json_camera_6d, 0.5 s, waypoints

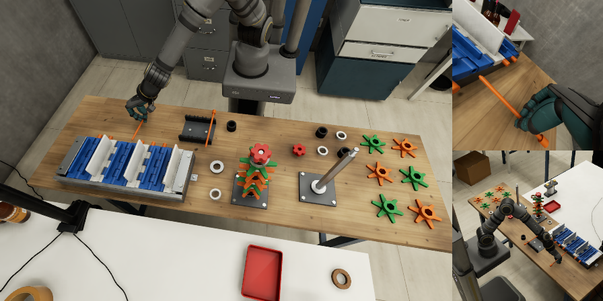R -312 -114 793, -2 60 80, -99 -14 8, 1, tips 14 25 105, 17 37 99, 4 38 97. Base. Camera 652, 0 -51 -86
{"arm": {"position": [-0.312, -0.114, 0.793], "rotation": [-0.162, 0.788, -0.594, -0.987, -0.141, 0.083], "gripper": 0.001, "thumb": [0.014, 0.025, 0.105], "index": [0.017, 0.037, 0.099], "middle": [0.004, 0.038, 0.097]}, "base": [0.000, 0.000, 0.000]}

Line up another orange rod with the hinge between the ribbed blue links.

{"arm": {"position": [-0.315, -0.100, 0.791], "rotation": [-0.245, 0.801, -0.546, -0.970, -0.206, 0.133], "gripper": 0.000, "thumb": [0.015, 0.035, 0.103], "index": [0.017, 0.027, 0.094], "middle": [0.004, 0.036, 0.097]}, "base": [0.000, 0.000, 0.000]}
